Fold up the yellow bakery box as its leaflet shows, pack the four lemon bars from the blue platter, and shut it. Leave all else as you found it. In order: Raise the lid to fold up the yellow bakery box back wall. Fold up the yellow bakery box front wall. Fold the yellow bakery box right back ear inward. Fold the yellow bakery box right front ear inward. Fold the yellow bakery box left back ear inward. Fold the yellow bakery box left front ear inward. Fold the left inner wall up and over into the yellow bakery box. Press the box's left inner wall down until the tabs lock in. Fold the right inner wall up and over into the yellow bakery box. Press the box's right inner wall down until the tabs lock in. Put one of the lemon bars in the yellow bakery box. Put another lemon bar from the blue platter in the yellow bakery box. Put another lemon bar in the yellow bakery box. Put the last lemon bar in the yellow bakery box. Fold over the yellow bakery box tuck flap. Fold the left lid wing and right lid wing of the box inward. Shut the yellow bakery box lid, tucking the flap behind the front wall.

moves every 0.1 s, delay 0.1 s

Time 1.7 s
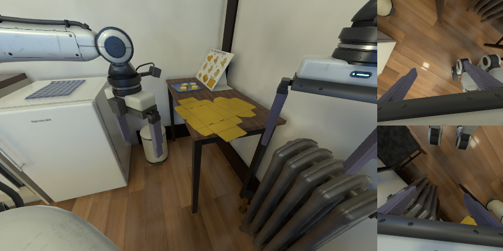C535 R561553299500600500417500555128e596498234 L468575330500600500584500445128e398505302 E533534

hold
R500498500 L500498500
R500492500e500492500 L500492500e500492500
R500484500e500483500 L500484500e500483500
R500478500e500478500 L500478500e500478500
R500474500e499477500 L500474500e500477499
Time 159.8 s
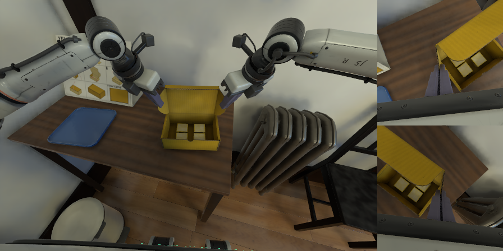C549 R534586348487591539596501528002e607524283 L479587351516591538593499463002e403546295 E503549

R487505491508535501500 L512504491508465499500
R491508489514525501500 L508507489514475498500
R495511487519514501500e490501506 L504511487520487498500
R499514487522506500500e493508505 L501513487523495499500
R500515487523501499500e494514506 L499515488524499499500
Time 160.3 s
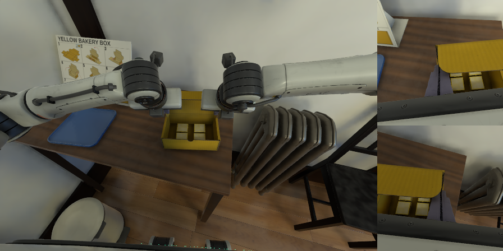C549 R530591342506574567599502489002e599524289 L483591344500574567600498501002e408552297 E503549

R500515489522500499500e490519508 L499515490522500500500
R500512492516500499500 L499511492517500500500
R500508495510500500500 L499507495510500500500e500508497
R500504498504500500500 L499503498505500501500
L500501500
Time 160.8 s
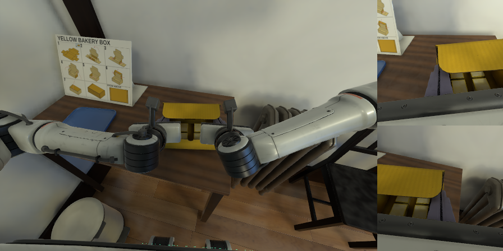C549 R530595338506553585600503491002e594531291 L482596340502553585600497500002e407559294 E503549

L500500501500500500500
hold
hold
L500500500500500500518
hold
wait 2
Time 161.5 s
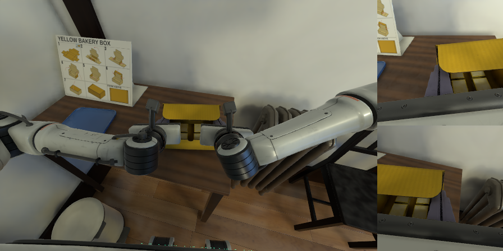C549 R530596338507553585599503490002e594531292 L482596340502553585600497499007e407559294 E503549

hold
hold
hold
L500502497497500500500
L500503491494500500500
L499504484490500500500
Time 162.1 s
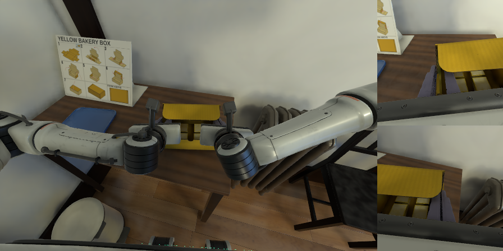C549 R530595338507553585599503490002e594531292 L482596339502555583600497499020e407559294 E503549

L498506479486500500500
L491505481487500500500
L484503487491501500512
L477499495494503501500
L475495501496506502526e467482481
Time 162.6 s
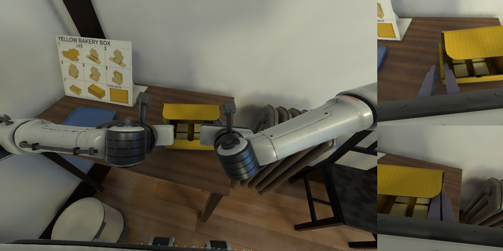C549 R530595338507553585599503490002e594531292 L476598331503571570600498498020e399557290 E503549

L479488507492516505500
L485481510487527508539
L491476512483533510500
L496474513482536511509e493469497
L500474513482539510500e506473509
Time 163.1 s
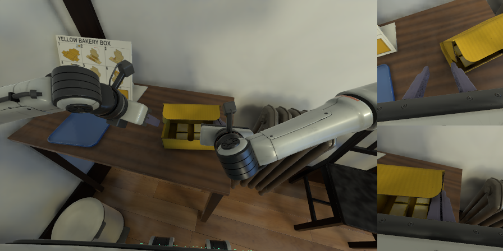C549 R530595338507553585599503490002e594531292 L468589336518585549590506457065e385544282 E503549

Re501499500 L503474512481541510500e521480521
L512475509481543507500
L527478505481543503500
L538483502483541500500
L546487500485536499500
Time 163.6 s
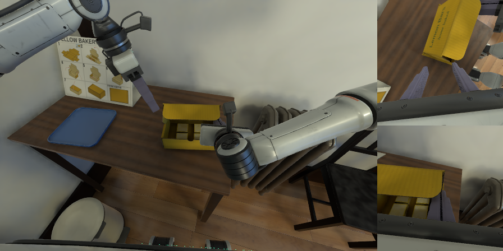C549 R530596338507553585599503490002e594531292 L476576340526596498533489406065e400533294 E503549

L550493499488529498500
L554499498492518498500
L553506497497509499500e552498509
L547512496499503500500e538499503
L538515496
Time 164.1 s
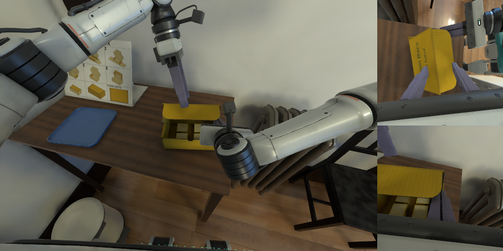C549 R530595338507553585599503490002e594531292 L504574338523593472495472404065e435530306 E503549

L524517497
L513515497
L506510498
L502506499
L501505499
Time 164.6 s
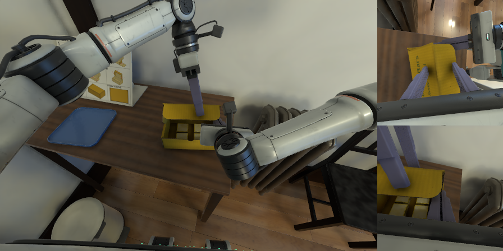C549 R530595338507552585599503490002e594531292 L513581337523593472496472404065e444533306 E503549

hold
hold
R500500500499500500518
hold
hold
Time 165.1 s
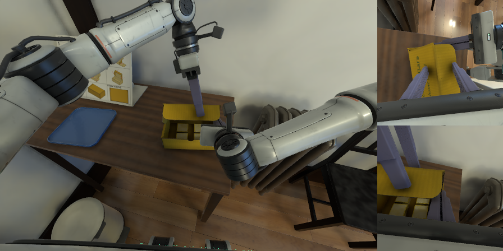C549 R530595338507552585599503490002e594531292 L513581337523593472496473404065e443533306 E503549

hold
hold
R500501498498500501500
R499502494495500501500
R499504487491499501500
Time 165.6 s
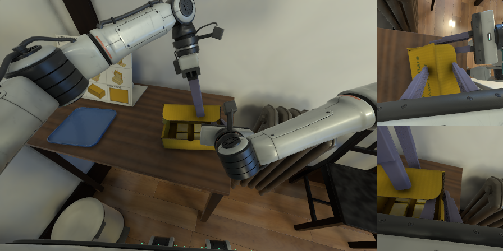C549 R530596337506555584599504490020e594531292 L514581336523593472496472404065e443533306 E503549

R499505480487499501500
R504505480487500501500
R511503484490500501500
R516503492491499503500
R517504498490497508500
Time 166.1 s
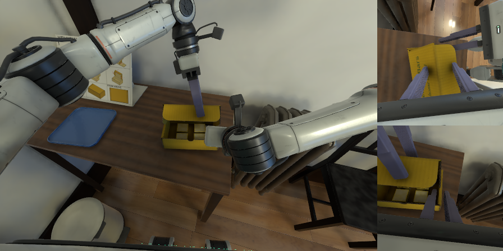C549 R532598328504570571599504491020e600529289 L514581336523593472495472404065e443533306 E503549

R513507503486495515500e549499463
R506510506482493521500e548502458
R501511507483494521500
R498511505487495517500
R497512503492497510500
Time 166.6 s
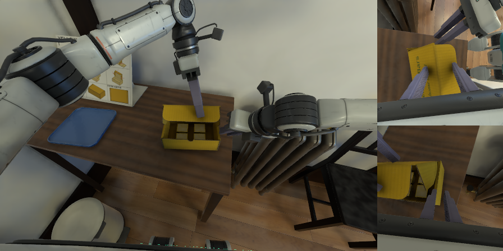C549 R537603330471584547594535495020e623531269 L513582336523593472495472404065e443533306 E503549

R498513501 L499501500500500500493
R498511500 L499502500502500500500
R499510499500500500500 L499504500506500500481
L499509501513500500500
L499513502520500499500
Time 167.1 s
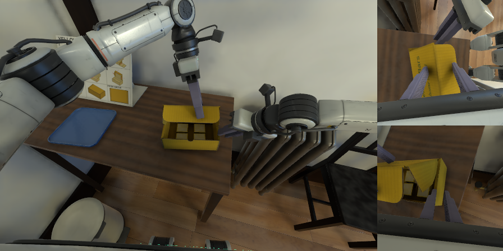C549 R536606331467583546592539496020e624533269 L513583337523595479495479402062e441534307 E503549

R499510499 L499515502523500499500
L499515503524500499500
L500513503520500499497
L500509503513500499500
L500508502509500500500
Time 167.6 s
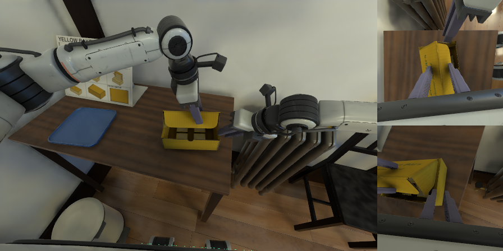C549 R536606331467582546592539496020e624533268 L513589337525595518495520402043e425536305 E503549

L500508501507500500500e495500499
L499511498510500500500e492499498
L499515496515500500500e491503498
L499519494518500500500
L499520495518500500506
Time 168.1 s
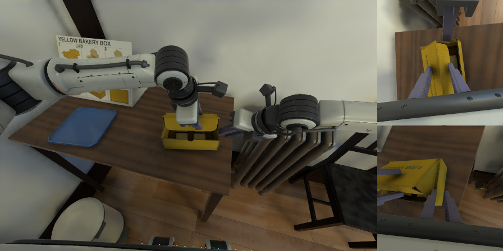C549 R536606331467582546592539496020e624533268 L513594335526588539496541409044e421536304 E503549

L499518495509500500500
L499516494496500500514
L499514494481500501500
L499511495468500502500
R500508499 L500510494467500501500
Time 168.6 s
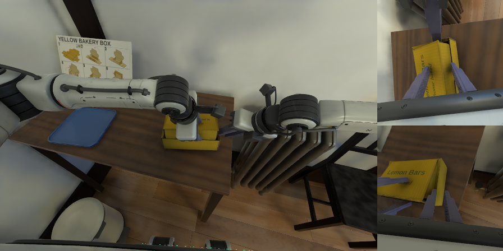C549 R536606331467582546592539496020e624533268 L513601331525590535495537407058e420540304 E503549

R501505499498500498517 L500510493474500500500
R503497500 L500510494482500500500
R507487501498500498535 L500508496489500500500
R516476504497499499500e506485490 L500506498494500500500
R525471507495498500522e511484483 L501505499
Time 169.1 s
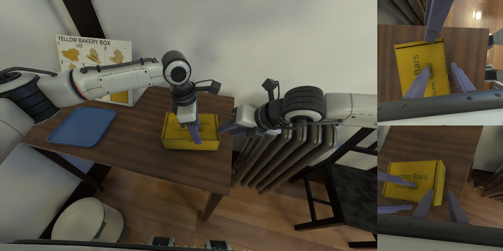C549 R538602331468584543592538495049e624531267 L513605328525597501495502400058e425543304 E503549

R532470510494497500500 L501504499498500501500
R535470511493497500500
R528475509494497500500
R518484506495498500500
R510492503
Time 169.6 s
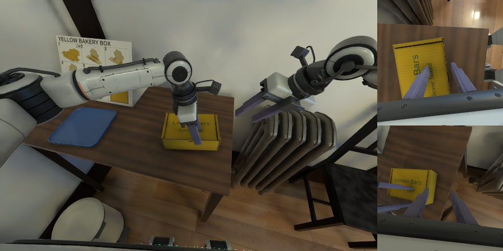C549 R554587336465588532592538496061e629526259 L513606329524597500495501400058e426544304 E503549

hold
hold
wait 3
R501501501
R501502501
hold
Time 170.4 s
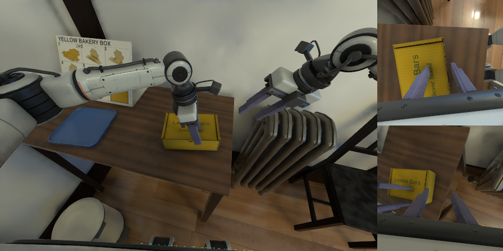C549 R556586336465589531592538495061e629526259 L513606329524597500495501400058e426544304 E503549

hold
hold
L501498499
L500491499499500500504
L498479501
L493470502499500500510
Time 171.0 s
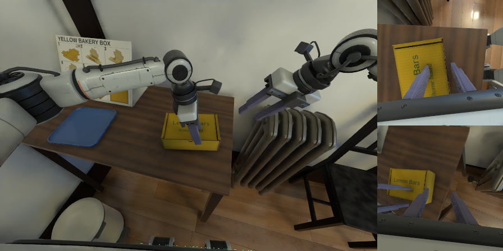C549 R556586336465589531592538495061e629526259 L513604328524597499495501400058e426543304 E503549

L481470505
L466475509500500501515
Re500501500 L454481512500500502500e469488490
L447484513500500502507e466488487
Re499499501 L444485514500500503500
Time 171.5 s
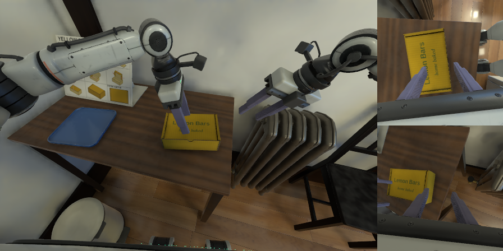C549 R556586336465589531592538495061e629526259 L499590332522597499495500400073e416536302 E503549

L444485514
L446486513500500503500
L450488512
L463490510500500502500
R500500500 L477494506
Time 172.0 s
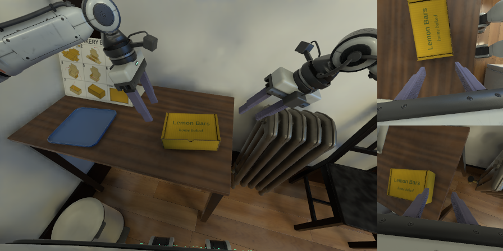C549 R556586336465589531592538495061e629526259 L470582339519598499495500400080e400532294 E503549

L489497503
hold
hold
hold
hold
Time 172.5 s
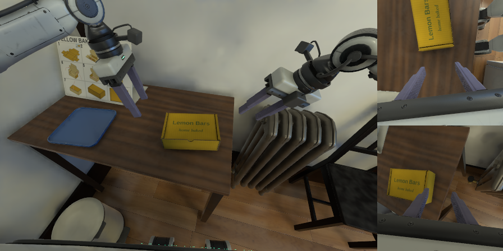C549 R556586336465589531592538495061e629526259 L463580341518598499495500400080e397532292 E503549

hold
hold
hold
hold
hold
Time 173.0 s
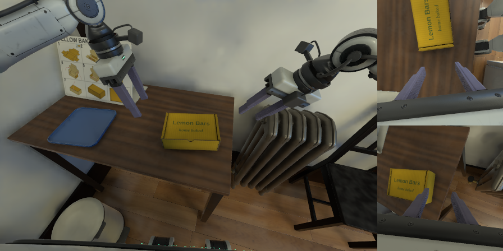C549 R556586336465589531592538495061e629525259 L463580341517598499495500400080e398532292 E503549

hold
hold
hold
hold
hold
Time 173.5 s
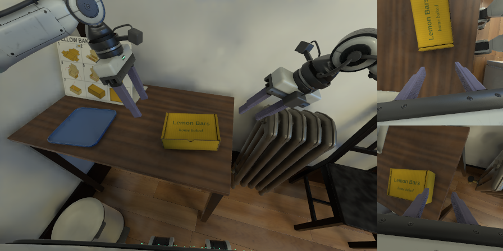C549 R556586336465589531592538495061e629525259 L463580341517598499495500400080e398532292 E503549

done
